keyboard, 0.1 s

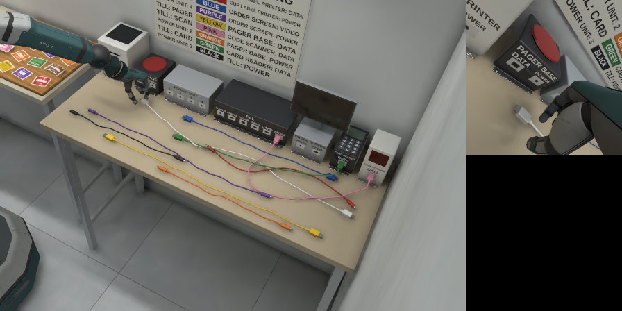R -254 1141 1291, 14 97 -18, 79 0 62, 16, tips 15 25 125, 15 68 125, 6 44 74. Base. Camera 2039, 5 74 67, 100 -6 0

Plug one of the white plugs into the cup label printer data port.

-
